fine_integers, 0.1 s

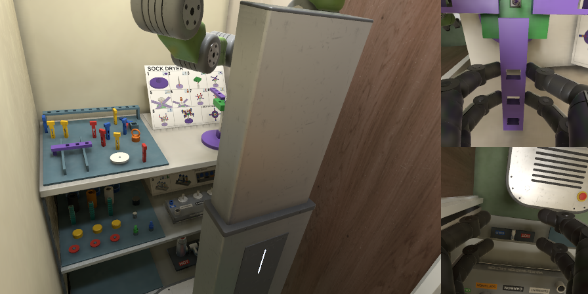R 215 -186 665, -21 0 -98, -17 99 3, 50, tips 18 -33 147, 18 33 147, -18 33 147, -18 -33 147. L 456 -289 1078, 3 1 -100, 100 -7 3, 20, tips 18 16 146, 18 -19 146, -18 -19 146, -18 17 146. Base. Camera -535 403 1469, 74 -46 -49, -46 -88 13
21474,-18626,66481,2523,-29210,-239,4991,1807,-3270,14671,1842,3321,14669,-1842,3323,14662,-1842,-3302,14676,45598,-28911,107808,22889,21300,407,1974,1846,1629,14584,1842,-1945,14610,-1842,-1884,14592,-1842,1700,14572,0,0,0

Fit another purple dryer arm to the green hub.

21496,-18636,66470,2522,-29215,-223,5018,1803,-3272,14674,1842,3295,14664,-1842,3303,14660,-1842,-3386,14650,45768,-28965,106900,22960,21364,346,514,1844,-327,13670,1842,998,13270,-1842,954,13255,-1842,-950,13324,-15,12,1
